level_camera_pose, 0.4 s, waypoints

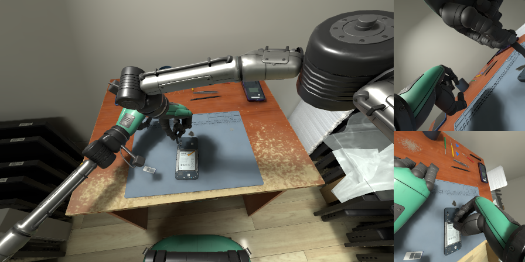R -66 411 297, 5 97 -25, 57 18 80, 0, tips 15 36 125, 21 47 122, 4 52 123, -9 33 67, -19 34 62. L -161 435 407, 24 63 74, -37 76 -53, 11, tips 17 -29 106, 18 -65 108, 7 -44 74, -10 -40 66, -21 -39 60. Base. Head 0 44. Camera 1257, 0 80 60, 100 0 0
R484603324505597475557518580000t500500500i500500500m500500500r500500500l500500500 L460609352524563574463576447011t500500500i500500500m500500500r500500500l500500500 B500500500 E500500

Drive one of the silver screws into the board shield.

R484603324497597475579518559000t499505499i500499499m500498500r500499501l501500500 Lt500501500
